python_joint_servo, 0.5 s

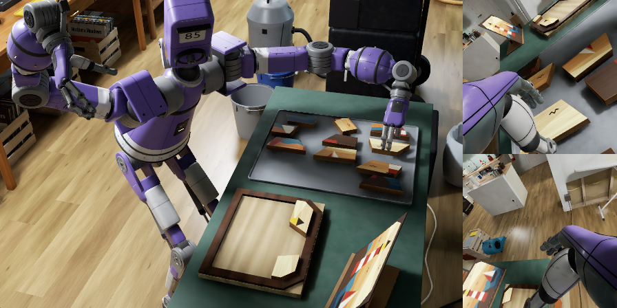R joints 70 123 16 88 118 -96 96, 326 -423 503, 62 53 -57, 40 -85 -35, 96, tips 15 -12 123, 21 106 124, 4 106 125, -13 107 122. L joints 119 58 -85 46 124 -82 -79, 580 425 48, 1 -2 -100, -43 90 -2, 63, tips 15 -8 125, 24 -86 125, 6 -86 125, -10 -40 66. Torso joints 351. Base. Camera 1373 -984 1151, -60 54 -59, 69 72 -4
right.servo_j([1.224, 2.147, 0.287, 1.538, 2.052, -1.673, 1.678])
right.gripper.move(0.096)
right.move_thumb(0.015, -0.012, 0.123)
right.move_index(0.021, 0.106, 0.124)
right.move_middle(0.004, 0.106, 0.125)
right.move_ring(-0.013, 0.107, 0.122)
left.servo_j([2.080, 1.006, -1.483, 0.797, 2.170, -1.438, -1.374])
left.gripper.move(0.063)
left.move_thumb(0.015, -0.008, 0.125)
left.move_index(0.024, -0.086, 0.125)
left.move_middle(0.006, -0.086, 0.125)
left.move_ring(-0.010, -0.040, 0.066)
torso.move(0.351)
base.move(0.000, 0.000, 0.000)

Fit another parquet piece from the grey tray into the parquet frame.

left.servo_j([2.034, 1.004, -1.472, 0.794, 2.176, -1.409, -1.400])
left.gripper.move(0.037)
left.move_thumb(0.015, -0.015, 0.125)
left.move_index(0.024, -0.076, 0.125)
left.move_middle(0.006, -0.076, 0.125)
left.move_ring(-0.010, -0.040, 0.065)
